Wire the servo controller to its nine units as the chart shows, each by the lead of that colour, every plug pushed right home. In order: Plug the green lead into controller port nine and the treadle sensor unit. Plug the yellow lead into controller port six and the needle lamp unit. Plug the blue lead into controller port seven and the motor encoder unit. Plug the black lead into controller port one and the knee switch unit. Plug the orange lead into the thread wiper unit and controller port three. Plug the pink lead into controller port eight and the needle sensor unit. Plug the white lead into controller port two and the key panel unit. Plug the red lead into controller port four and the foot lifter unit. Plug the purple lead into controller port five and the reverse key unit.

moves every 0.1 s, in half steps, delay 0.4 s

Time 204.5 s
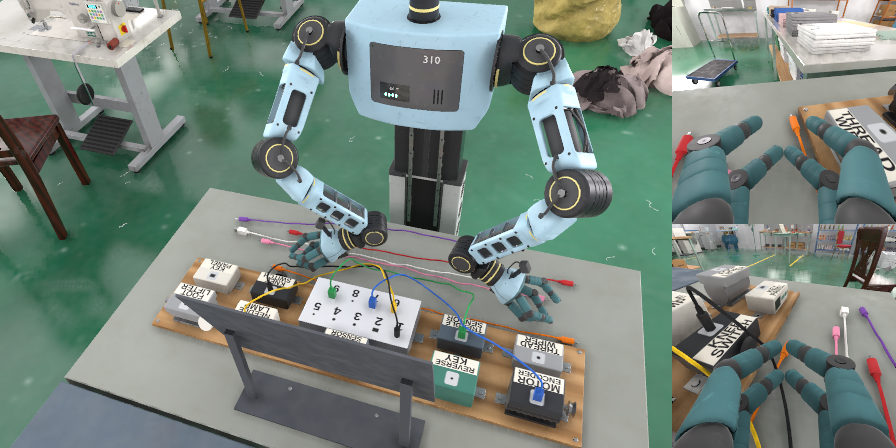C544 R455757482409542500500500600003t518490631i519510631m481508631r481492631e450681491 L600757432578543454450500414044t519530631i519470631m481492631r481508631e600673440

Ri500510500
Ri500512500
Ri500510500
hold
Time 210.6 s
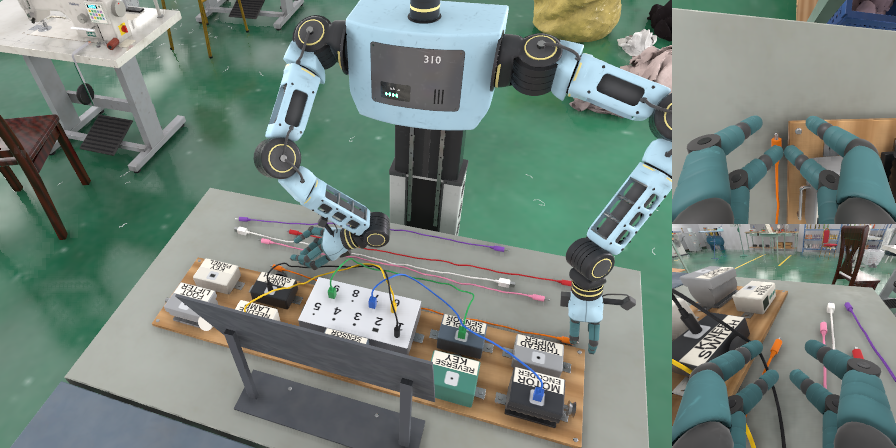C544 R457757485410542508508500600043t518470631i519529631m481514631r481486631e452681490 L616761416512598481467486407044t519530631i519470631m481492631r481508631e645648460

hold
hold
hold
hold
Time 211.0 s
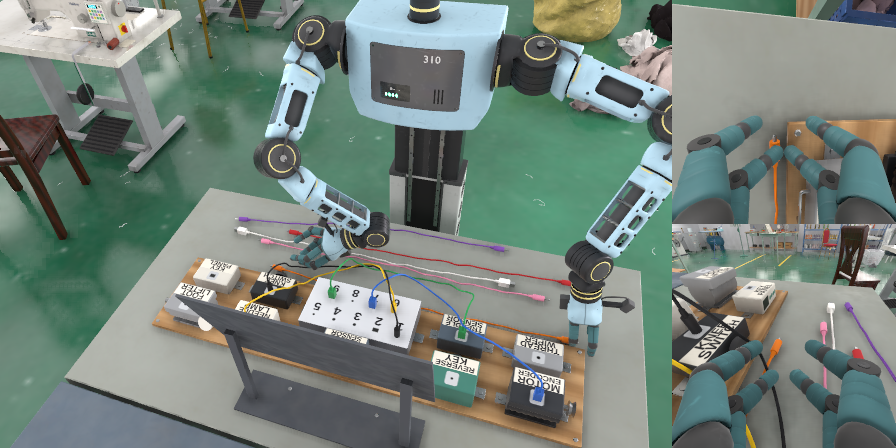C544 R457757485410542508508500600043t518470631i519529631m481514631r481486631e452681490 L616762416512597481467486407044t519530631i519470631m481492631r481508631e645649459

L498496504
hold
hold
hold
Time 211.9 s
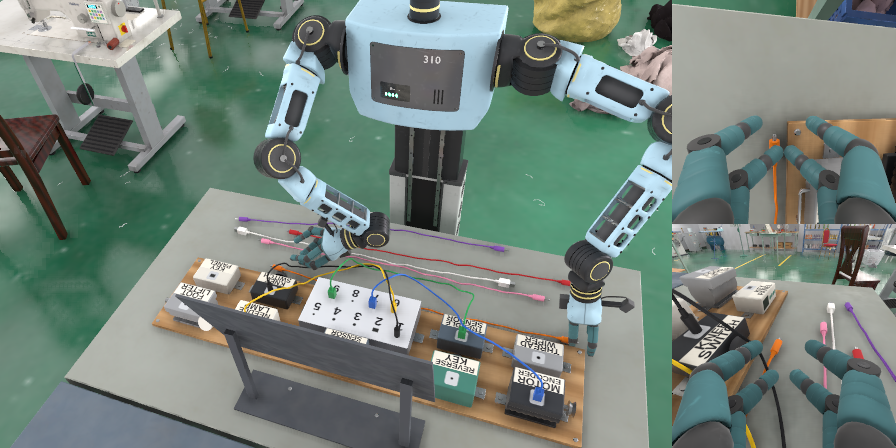C544 R457757485410542508509500600043t518470631i519529631m481514631r481486631e452681490 L616762416512597481467486407044t519530631i519470631m481492631r481508631e645649459

Lm500496502
Lm500495503
Lm500493503
L500500504m500492503
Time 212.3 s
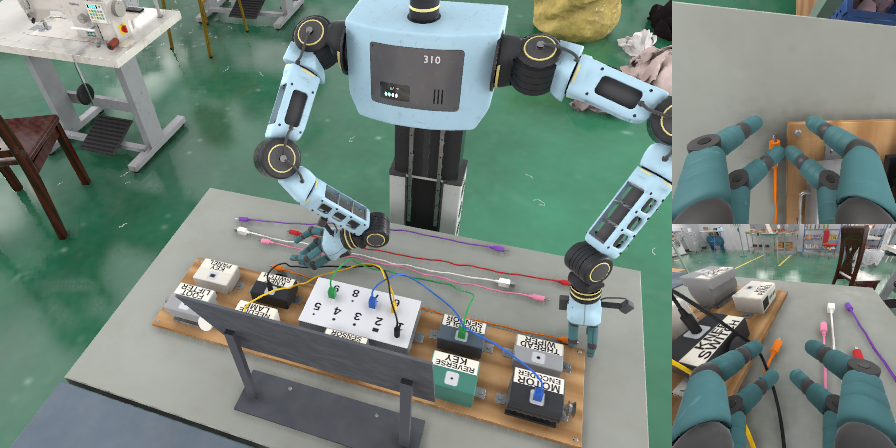C544 R457757485410542508509500600043t518470631i519529631m481514631r481486631e452681490 L616763416512597481467486407044t519530631i519470631m481494630r481508631e644649459

L502500508m500490503
L504502516m500489503
L506504524m500488503
L508504530m500498500
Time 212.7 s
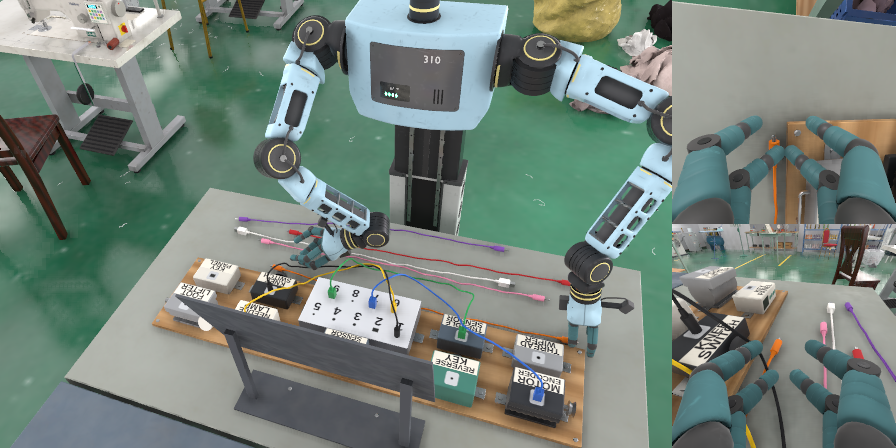C544 R457757485410542508509500600043t518470631i519529631m481514631r481486631e452681490 L616763416512597481467486407044t519530631i519470631m481493631r481508632e644649459

L510502534m500505498
L512502538m500508498
L510500536
L510496534
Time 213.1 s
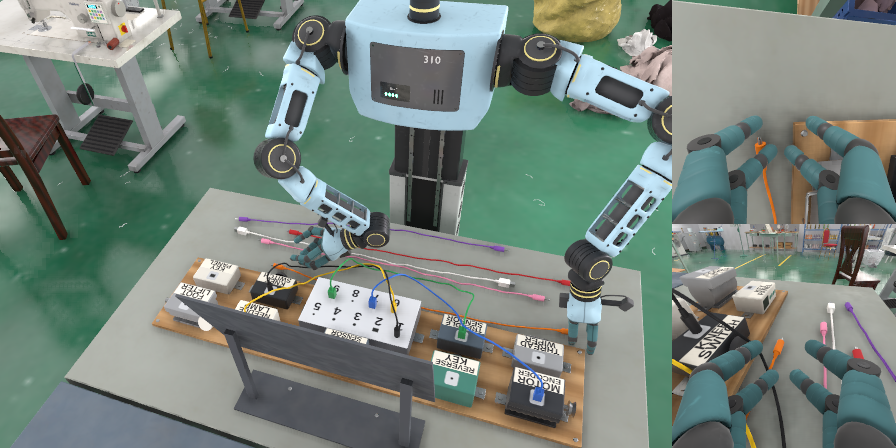C544 R457757485410542508508500600043t518470631i519529631m481514631r481486631e452681490 L617763419512597481467486407044t519530631i519470631m481484633r481508632e645649460

L506486524
L500474514
L490470508498502488500
L480474508494502474500
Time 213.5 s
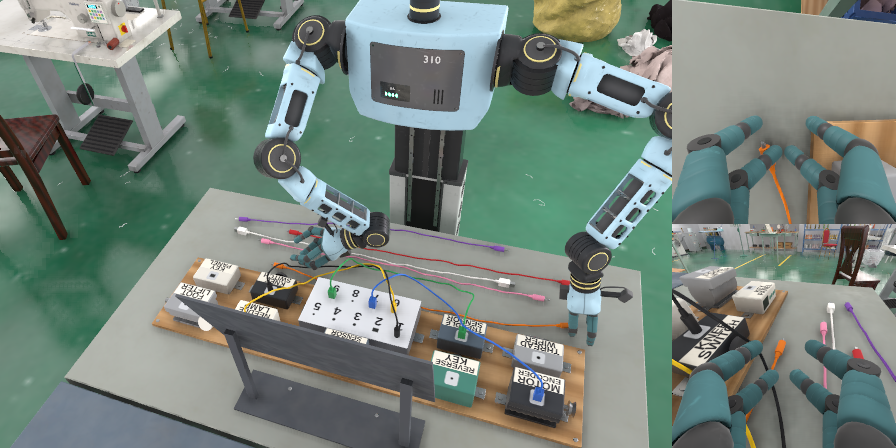C544 R457757485410542508509500600043t518470631i519529631m481514631r481486631e452681490 L619763425512597481467486407044t519530631i519470631m481491631r481508632e648648464

L470478508490502464500
L468482508488500462500
L466484508488500462500
L468486508490500462500
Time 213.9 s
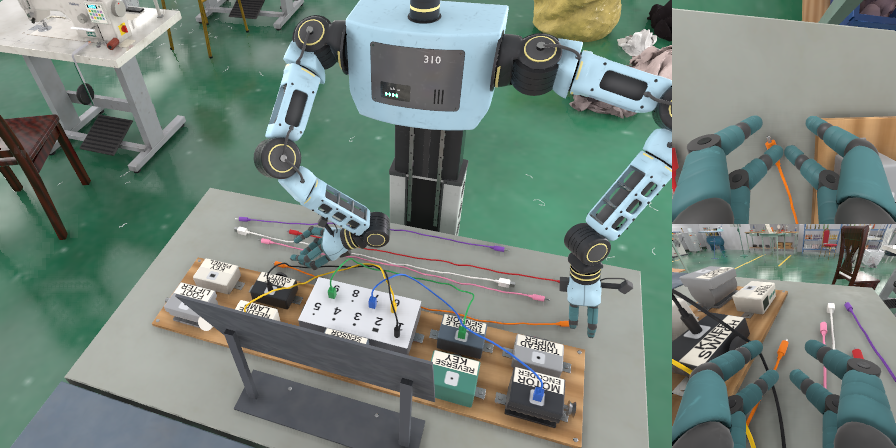C544 R457757485410542508509500600043t518470631i519529631m481514631r481486631e452681490 L618759427518596480466487407044t519530631i519470631m481492631r481508632e649647465

L466488510490502460500
L468490510490502460500
L466494510490502460500
L466496510490500462500
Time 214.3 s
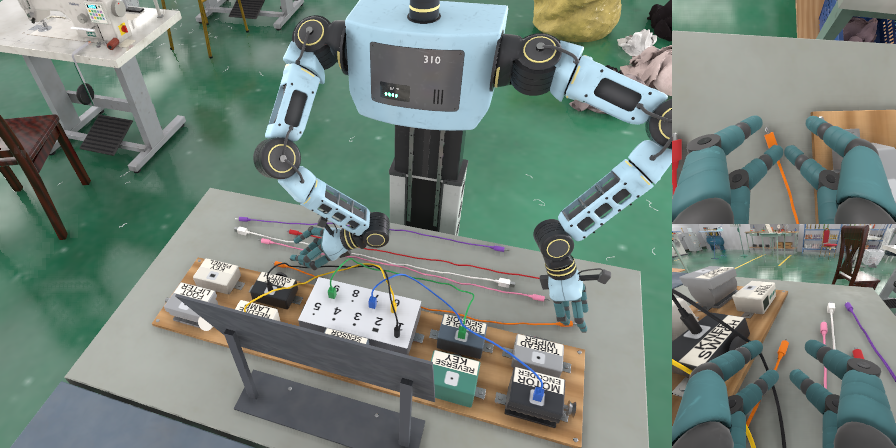C544 R457757485410542508508500600043t518470631i519529631m481514631r481486631e452681490 L613756428539588473463489408044t519530631i519470631m481492631r481508632e642652457

L466500510490500462500e414550453
L466502510488500462500
L466506510488502460500
L466508510490502460500
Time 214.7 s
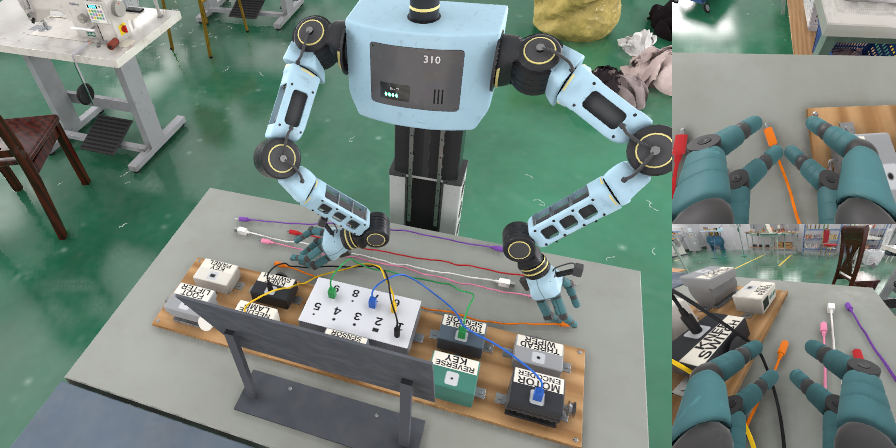C544 R457757485410542508508500600043t518470631i519529631m481514631r481486631e452681490 L608755429558575468460493409044t519530631i519470631m481492631r481508632e631660448

L466510510490502462500
L468510510490500464500e410550497
L478506508492500476500e434532499
L488502506
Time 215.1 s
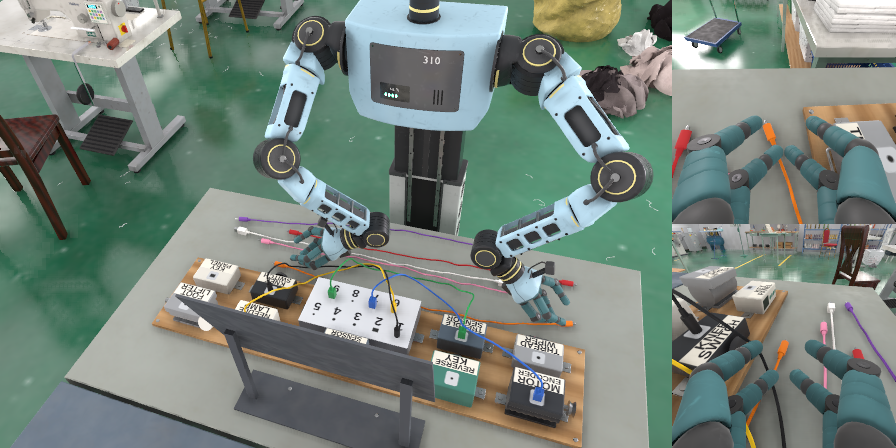C544 R457757485410542508508500600043t518470631i519529631m481514631r481486631e451681490 L603756430573557463458496410044t519530631i519470631m481492631r481508632e616670443

hold
hold
hold
hold
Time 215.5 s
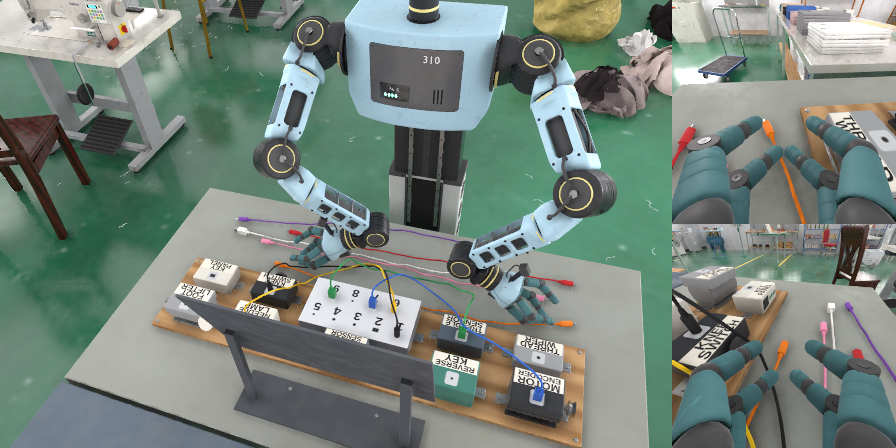C544 R457757485410542508509500600043t518470631i519529631m481514631r481486631e452681490 L599757431582543461457499410044t519530631i519470631m481492631r481508632e604676443

hold
Lm500496500r500504500
L500498502500500498500
hold
hold
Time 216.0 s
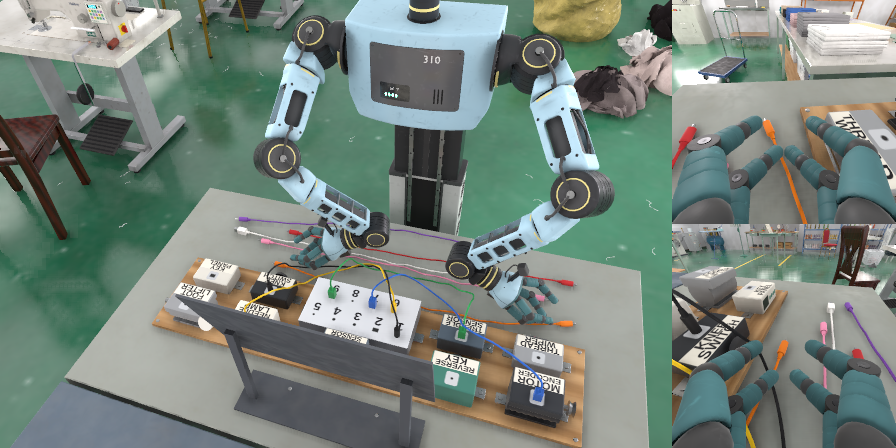C544 R457757485410542508508500600043t518470631i519529631m481514631r481486631e452681490 L599757432582543461457499410044t519530631i519470631m481492631r481508632e604676443

hold
hold
hold
hold
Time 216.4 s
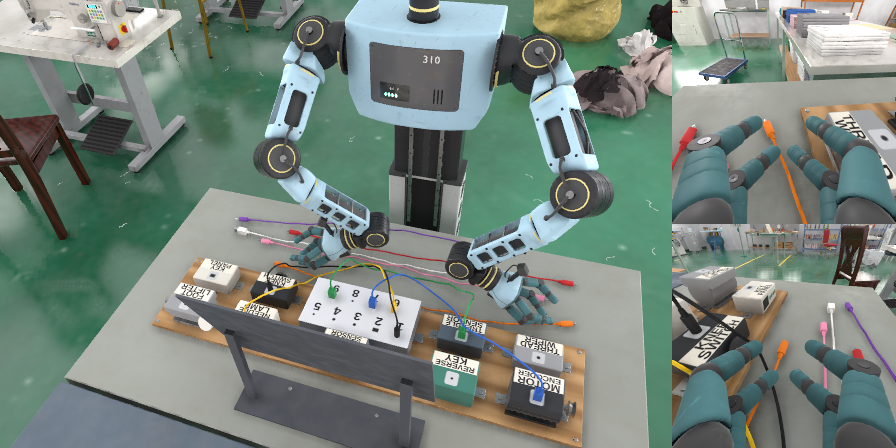C544 R457757485410542508509500600043t518470631i519529631m481514631r481486631e452681490 L599757432582542461457500410044t519530631i519470631m481488631r481512632e603676443

hold
Rm500498500r500501500
hold
hold
Rr500501500
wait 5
R478504500500512500500 L510502502500488500500
R458510496500522500500 L522506500500476500500
R442512493500528498500 L532508500500468500500
R442514493500528498500 L534508500500466500500
R454520498 L534508500500466500500
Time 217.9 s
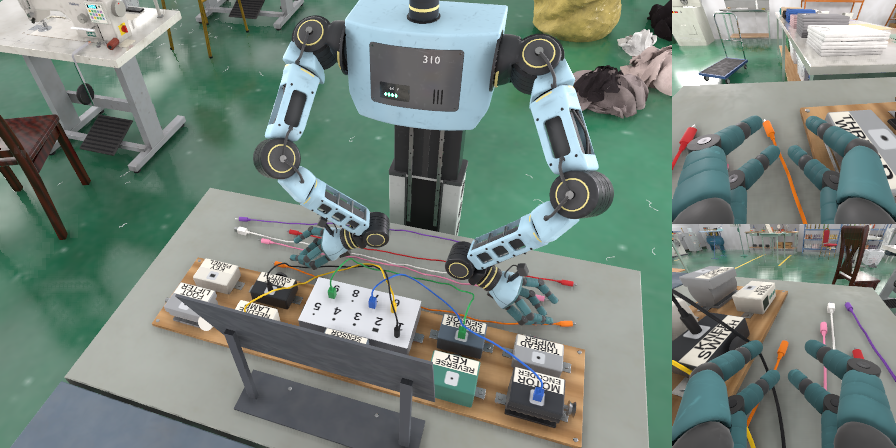C544 R456757485410542509510500599043t518470631i519529631m481512631r481488631e451681490 L599757432582542462459500409044t519530631i519470631m481488631r481512632e604676443

R470526502500510500500 L532510500500468500500
R486526506 L528518500500478500500
R496520504 L522524502
R500512502 L514526502
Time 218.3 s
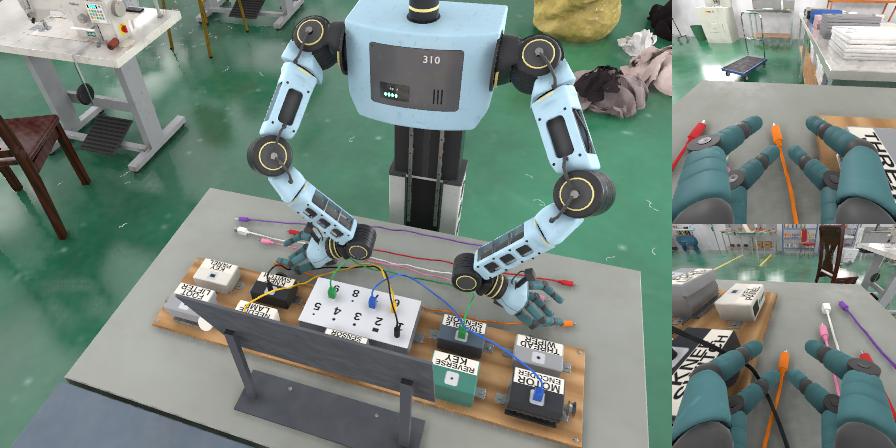C544 R447760484413542523526500597043t518470631i519529631m481512631r481488631e447680492 L605758432588542479477500403044t519530631i519470631m481488631r481512632e606677444

L506520502
hold
Rm500501500
hold
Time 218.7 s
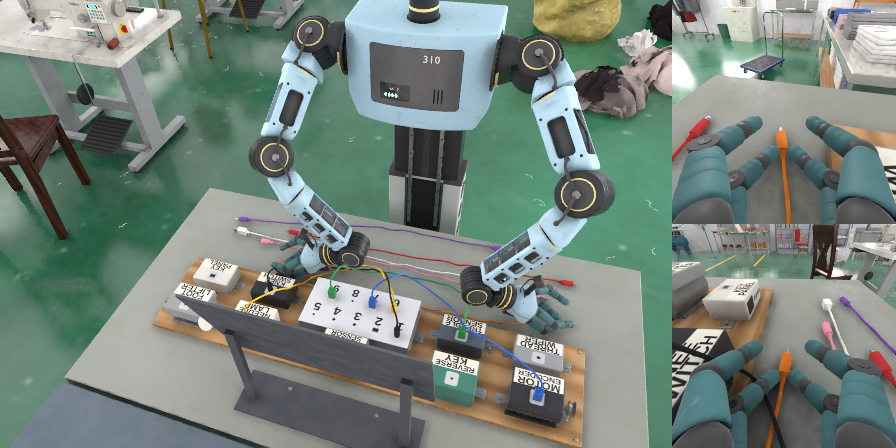C544 R445764485413542525527500596043t518470631i519529631m481512631r481488631e448682493 L609762432590542488487500401044t519530631i519470631m481488631r481512632e606678445

Rr500500501 Lm500500499r500501499
hold
Rm500501500 Lm500508497r500491496
L498500502m500516493r500484493
Lr500485493
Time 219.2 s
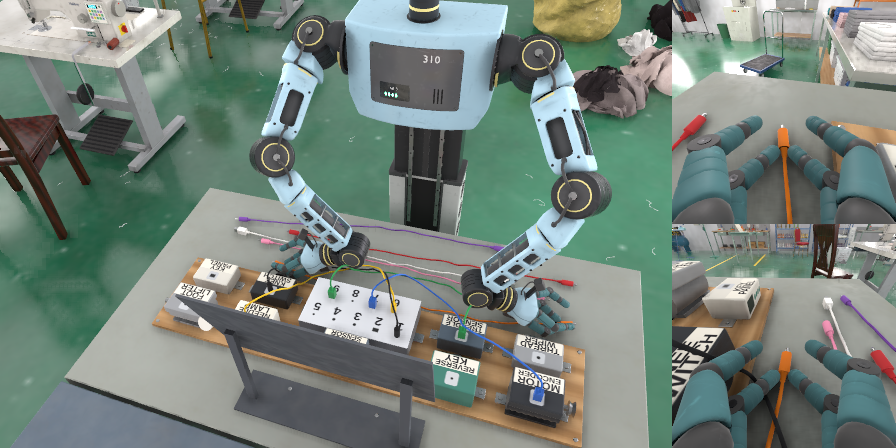C544 R445764485413542525527500596043t518470631i519529631m481512631r481488631e448682493 L610764432590542488487500401044t519530631i519470631m481488631r481512631e605679445

Rm500499500r500499500
Rr500498500
Lm499513494
Rr500498499 Lm499513494
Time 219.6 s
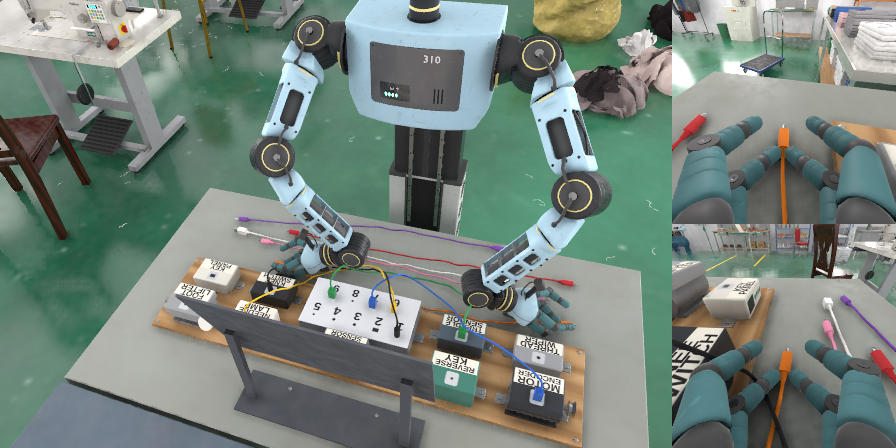C544 R445764485413542524527500596043t518470631i519529631m481513631r481488631e448682493 L610764432590542488487500401044t519530631i519470631m481490630r481508629e605679445

Rr500498500 Lm499513494
Lm499512494
hold
Rr500499501
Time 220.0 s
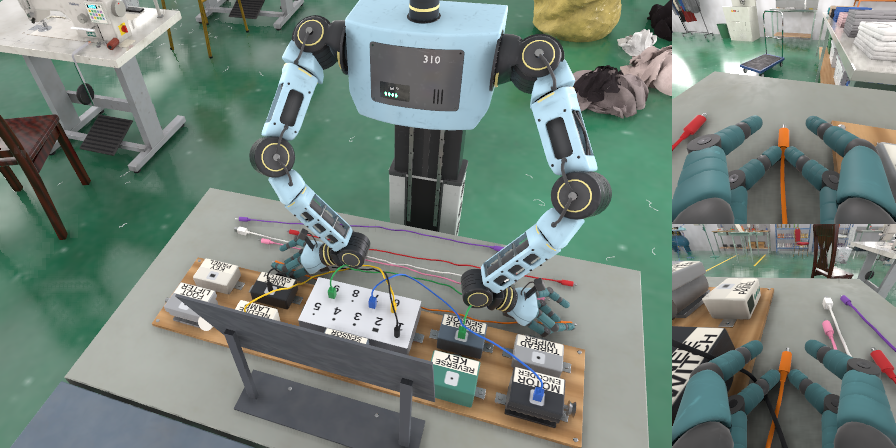C544 R445764485413542525527500596043t518470631i519529631m481512631r481487631e448682493 L610764432590542488487500401044t519530631i519470631m481490630r481508629e605679445

Rm500501501r500500502
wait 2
Rm500500499r500500499
hold
Rm500490496r500511495
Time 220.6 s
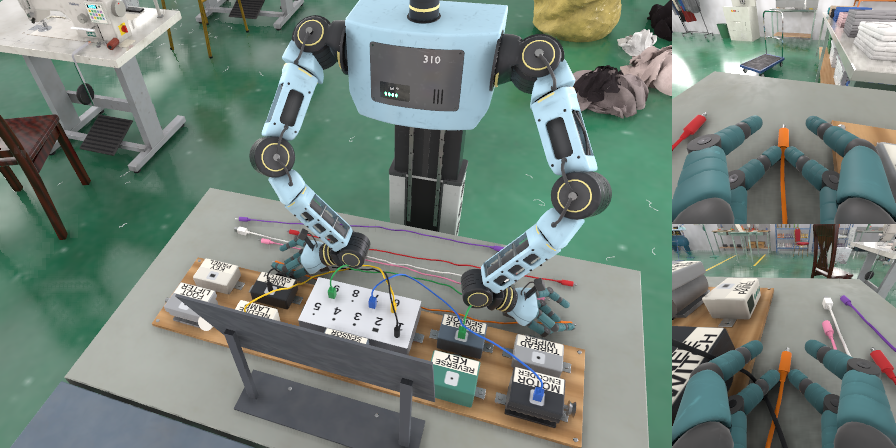C544 R445764485413542525527500596043t518470631i519529631m481513631r481488631e448682493 L610764432590542488487500401044t519530631i519470631m481490630r481508629e605679445

Rm500484493r500516493
Rm500484492r500516492
Rm500484492r500516492
hold
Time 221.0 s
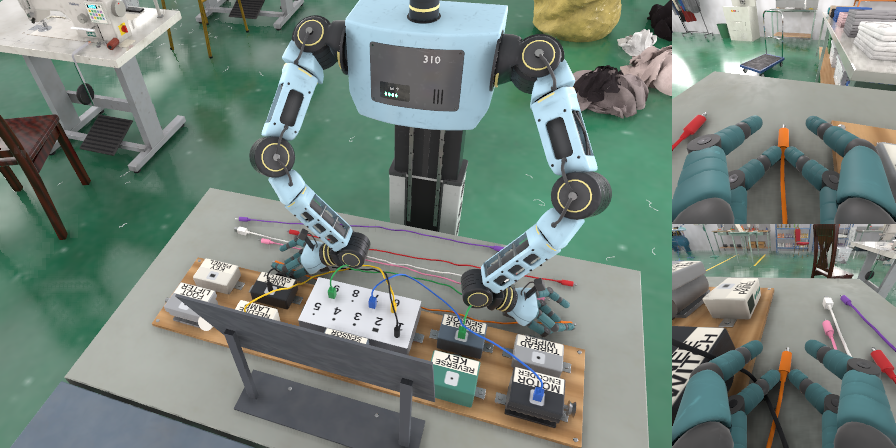C544 R445764485413542524527500596043t518470631i519529631m481511630r481488630e448682493 L610764432590542488487500401044t519530631i519470631m481490630r481508629e605679445

hold
hold
hold
hold
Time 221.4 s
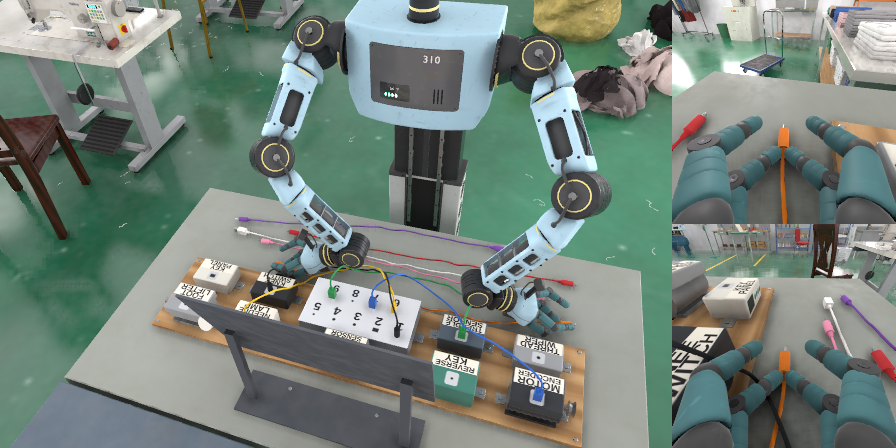C544 R445764485413542525527500596043t518470631i519529631m481508629r481491629e448682493 L610764432590542488487500401044t519530631i519470631m481490630r481508629e605679445

hold
R502482508500502500500 L500490502500492500500
R506464514500504500500 L500476506500484500500
R512448532500506500500 L504454520500484500500
R515442550500508500500 L510440536500492500500
R521446570500508500500e470480504 L521440558500506500500
R525452580500508502500e480480496 L529448572500518498500
R527462588e492484492 L533458584500524498500
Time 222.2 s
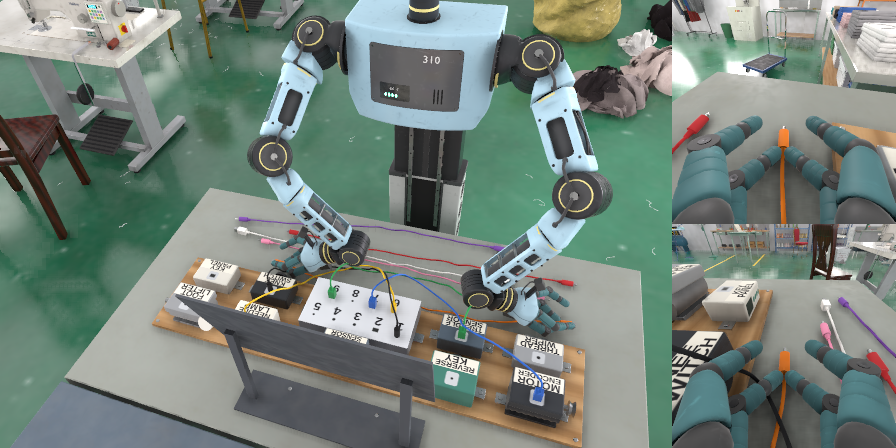C544 R446760486413543526528500596043t518470631i519529631m481508629r481491629e445680493 L610761432591542493492500400044t519530631i519470631m481490630r481508629e607677445

R527468590e500490492 L533466588500524498500
R529474592e506498494 L533472588500520498500e528492512
R529478592e510506498 L533478590502516498500e514494506
R529482594e514514502 L533482590502512498500e502498500
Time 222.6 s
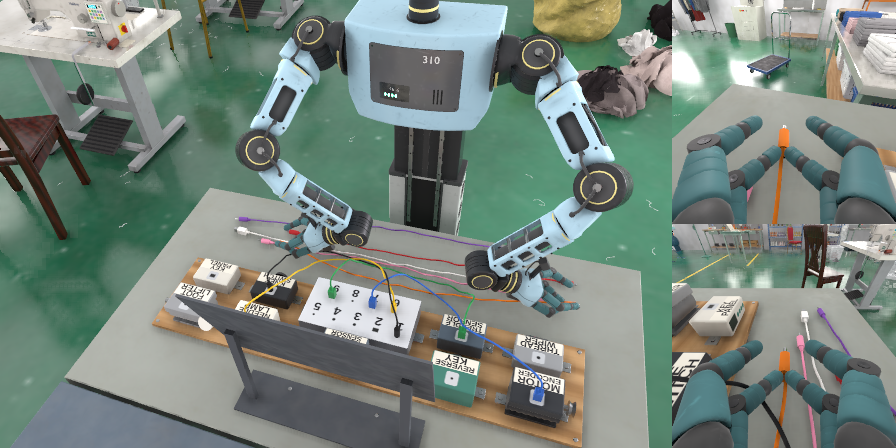C544 R449752498415543528532501595043t518470631i519529631m481508629r481491629e440676493 L613752442590543489488500401044t519530631i519470631m481490630r481508629e617672445

R529484592e516520506 L531484590502510498500e496502498
R527488582e516522506 L529488578500508498500e492508500
R521492566e514520508 L523490564e492510500
R514496542e510512506 L514494540e494506500
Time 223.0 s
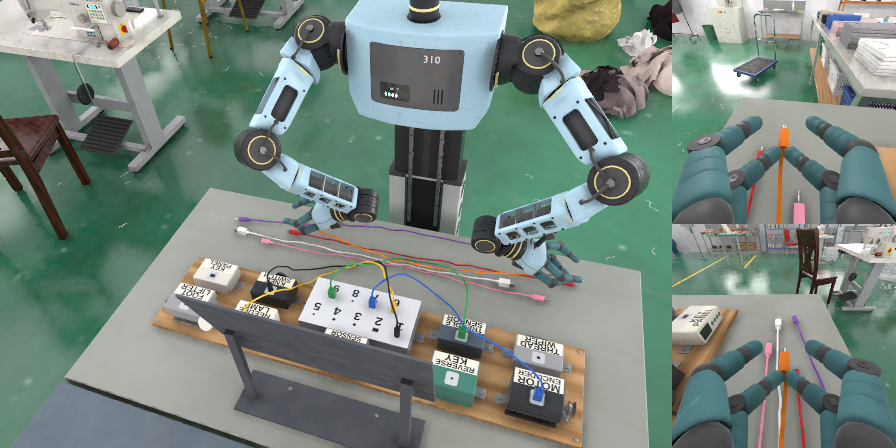C544 R455747513414543529532501595043t518470631i519529631m481508629r481491629e442677493 L619747457588543477475500403044t519530631i519470631m481490630r481508629e621671447

R506498522 L506496520
hold
hold
L500500502
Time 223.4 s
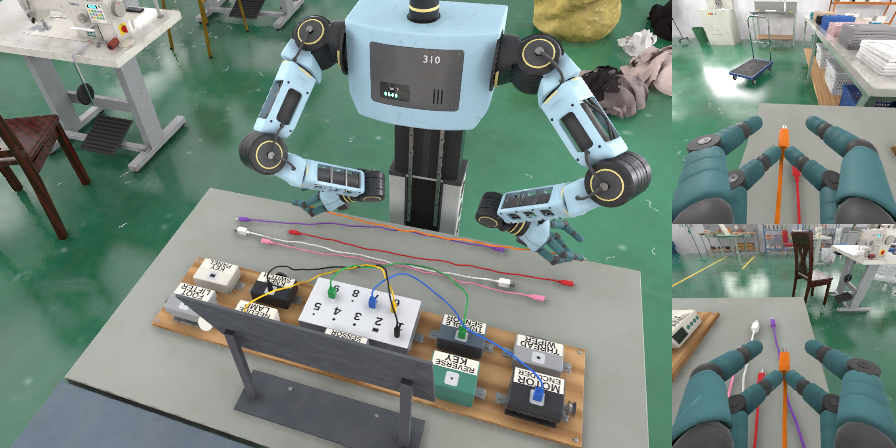C544 R459745526414543529533500595043t518470631i519529631m481508629r481491629e445680494 L624745469587542473470500405044t519530631i519470631m481490630r481508629e620672447

hold
hold
L500500502
L500502502
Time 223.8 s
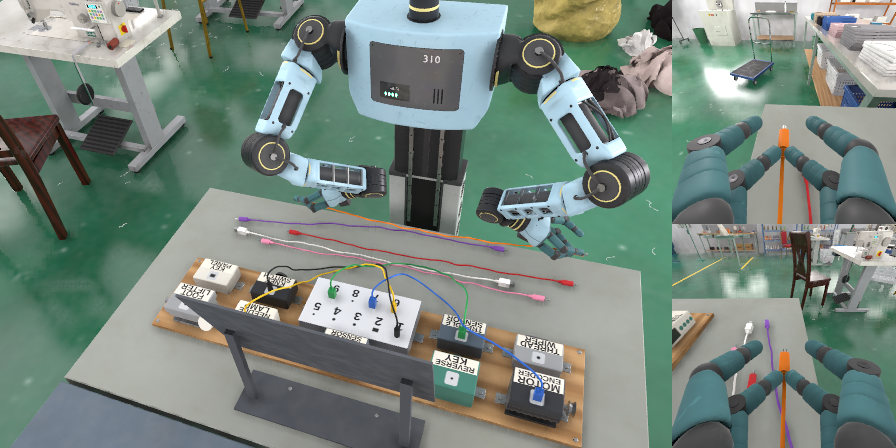C544 R460745528414542530533500594043t518470631i519529631m481508629r481491629e445680494 L624745471587542473471500404044t519530631i519470631m481490630r481508629e620672447

hold
hold
hold
hold
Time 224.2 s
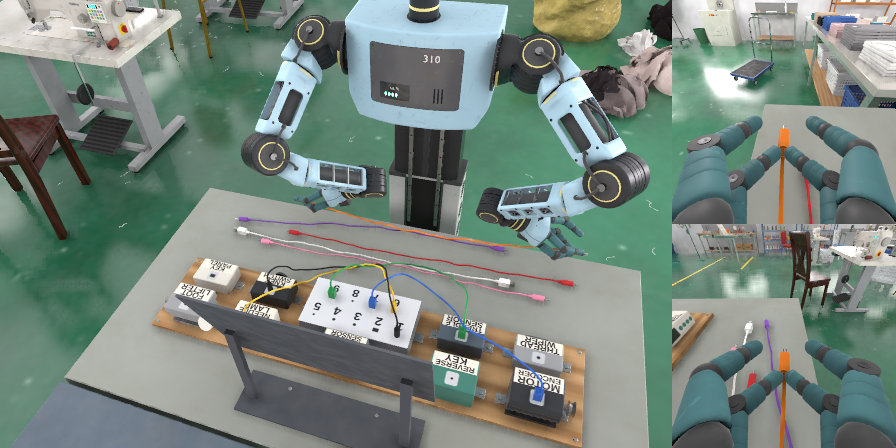C544 R460745528415542530533500594043t518470631i519529631m481508629r481491629e445680494 L624745471587542474471500404044t519530631i519470631m481490630r481508629e620672447

hold
hold
hold
hold
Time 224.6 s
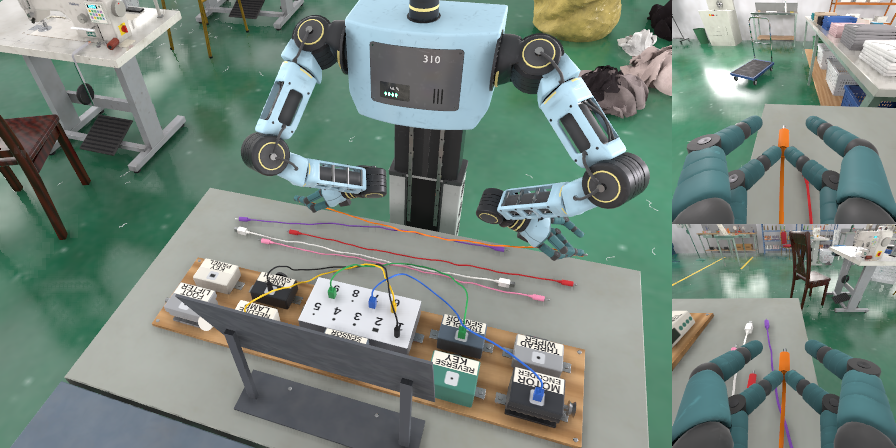C544 R460745528415542530533500594043t518470631i519529631m481508629r481491629e445680494 L624745471587542474471500404044t519530631i519470631m481490630r481508629e620672447

hold
hold
hold
hold
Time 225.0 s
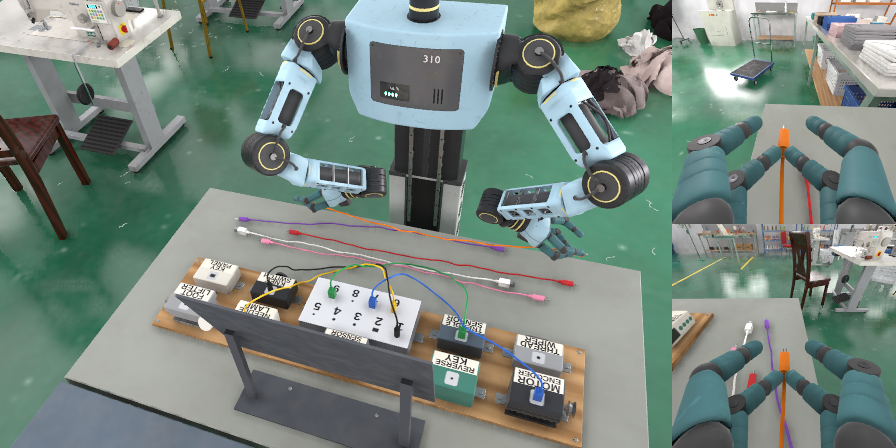C544 R460745528415542530533500594043t518470631i519529631m481508629r481491629e445680494 L624745471587542474471500404044t519530631i519470631m481490630r481508629e620672447

hold
hold
hold
R504490480496502492500 L494492486502500508500
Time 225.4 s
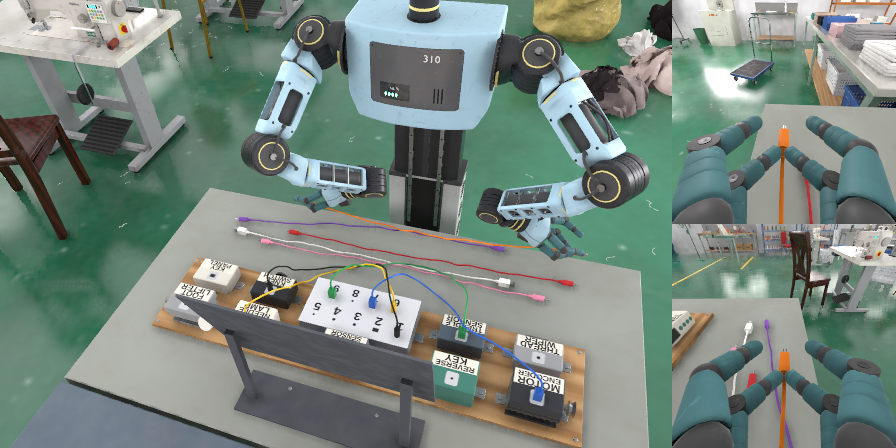C544 R460745528415542530533500594043t518470631i519529631m481508629r481491629e445680494 L624745471587542474471500404044t519530631i519470631m481490630r481508629e620672447

R510480456492502486500e490460470 L486486466502498516500
R517470430486502476500e482432454 L479478446504496526500
R521464416482504468500e472420460 L477476436506496534500
R523460408480504462500 L475474432508496538500
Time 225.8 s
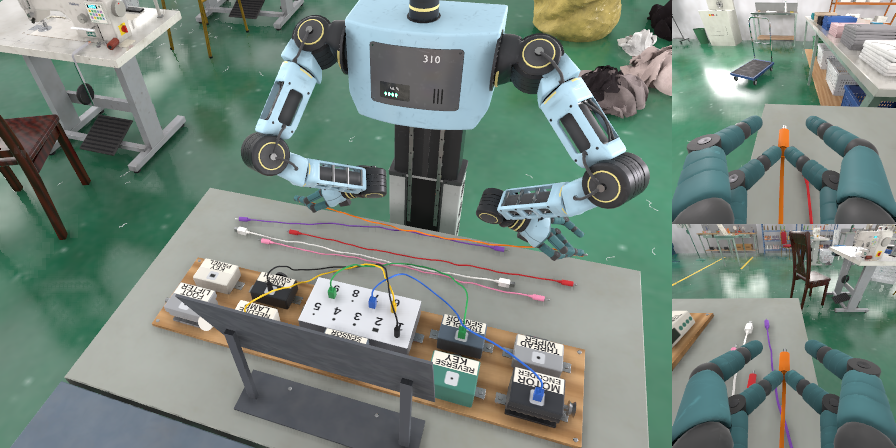C544 R460745528415543530533500594043t518470631i519529631m481508629r481491629e444680494 L624745471587542474471500404044t519530631i519470631m481490630r481508629e620672447

R521460408478504460500 L473474434508496540500
R521462410478504460500 L471476434508496542500e578436549
R519462410478504460500 L473476434506496542500e579454569
R521462410478504462500 L475476432506496542500e571462573
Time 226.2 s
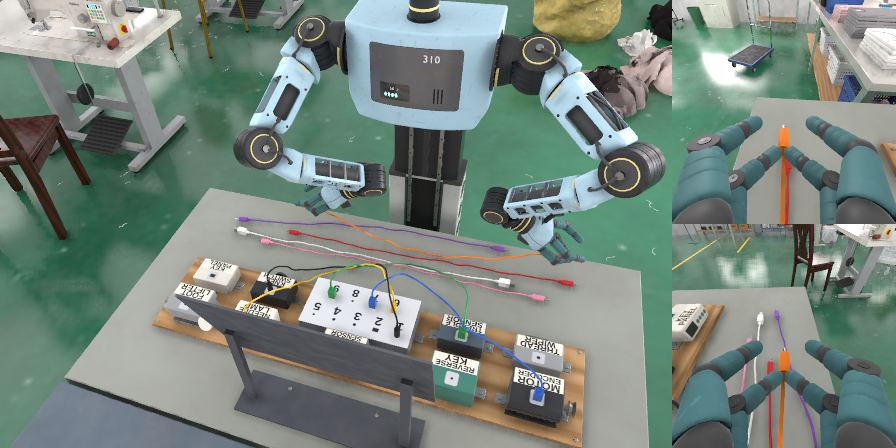C544 R463740515423558527535502594043t518470631i519529631m481508629r481491629e440667487 L620742461579557477473499404044t519530631i519470631m481490630r481508629e628659446

R521462408476504462500 L477476432506496540500e555468565
R521464408476504460500e454456538 L475476430506496540500e541468552
R519464408476504460500 L475476430506496540500
R519466408478504460500 L473478432506496542500
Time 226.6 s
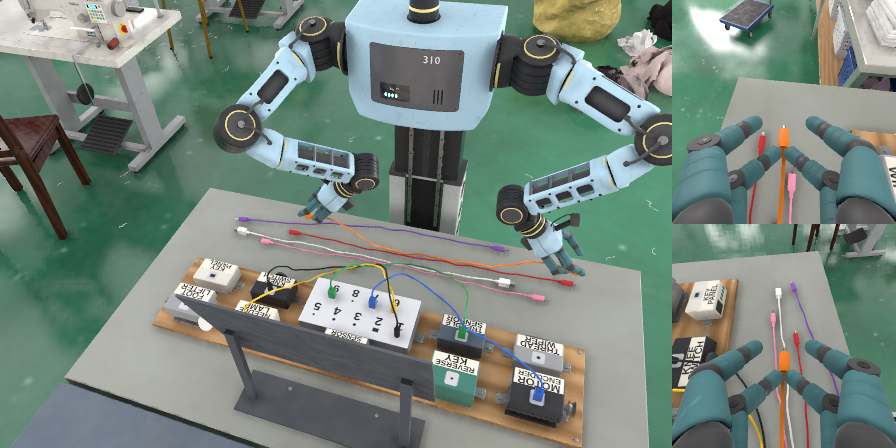C544 R467734499441578521539505592043t518470631i519529631m481508629r481491629e431654489 L615739449563576483477498403044t519530631i519470631m481490630r481508629e642649455

R519466408478504460500 L473478434506496542500
R521468406476504460500 L473480434508496542500
R523470406476504460500 L473480432508496542500
R523480406476504460500 L473480432508494542500
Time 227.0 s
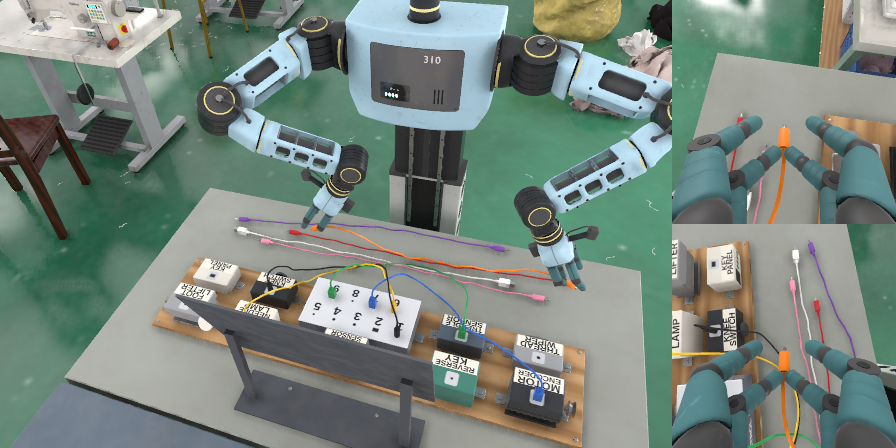C544 R471728482461592510543508590043t518470631i519529631m481508629r481491629e423647495 L610735437543589488480497402044t519530631i519470631m481490630r481508629e648644464

R525488404476504460500 L471480432506494542500
R523498402476506460500 L471480434506494540500
R525502402476506458500 L471482434506496542500
R525506402478504458500e502514500 L473484436508496542500
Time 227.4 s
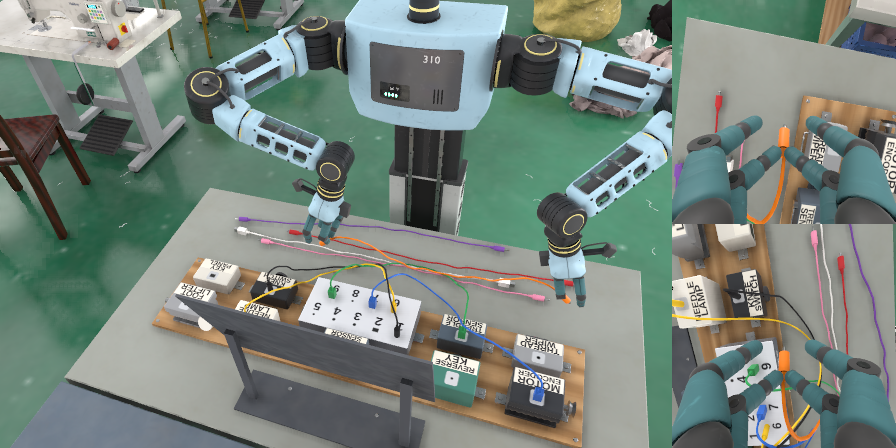C544 R476722465484599499547509588043t518470631i519529631m481508629r481491629e419644500 L605732425520598494483498401044t519530631i519470631m481490630r481508629e650642466

R527508402476504458500e506520496 L475492440508494542500
R525520410476504460500 L478510452508494542500
R521536424476506460500 L484532466506494540500
R513570450480504464500 L492562480506494538500
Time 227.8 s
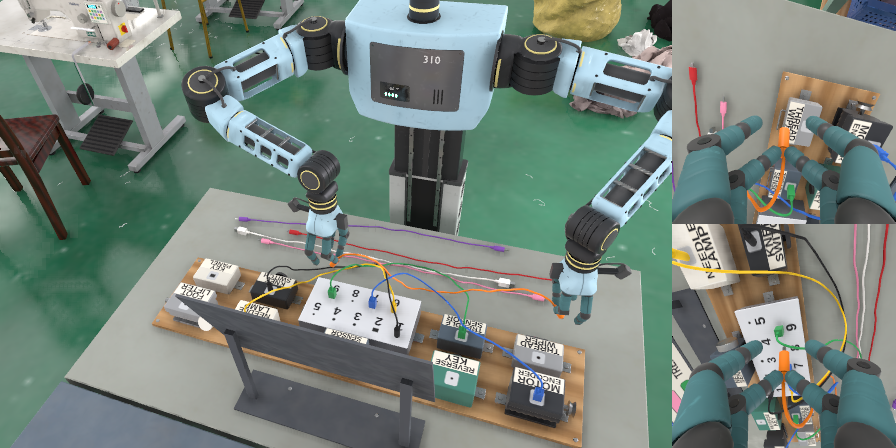C544 R481721447508599486551508586043t518470631i519529631m481508629r481491629e419646501 L599729413495600499487499401044t519530631i519470631m481490630r481508629e649642464

R506598476482504470500 L498584492504494534500
R500598494488504480500 L500582500504496522500
R500578504 L502566504500498512500
R500546506 L500538506500500504500
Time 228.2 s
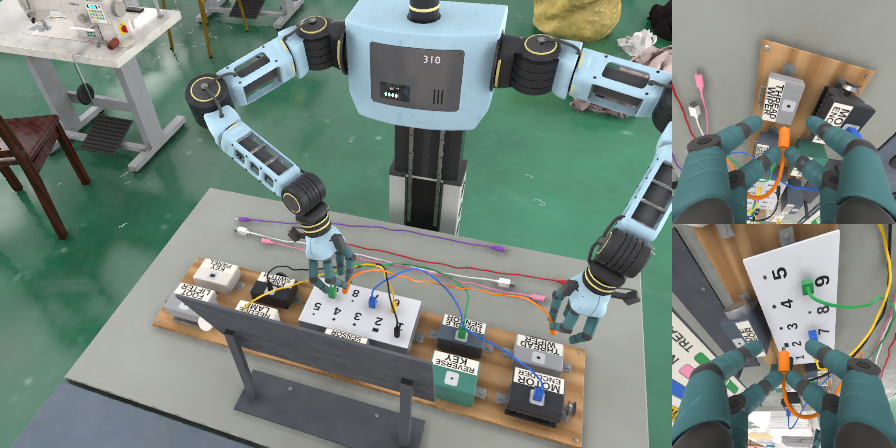C544 R485724432528593475554506584043t518470631i519529631m481508629r481492629e420650501 L595730405473596503490501400044t519530631i519470631m481490630r481508629e647642461

L500518508
Le496496494
hold
hold
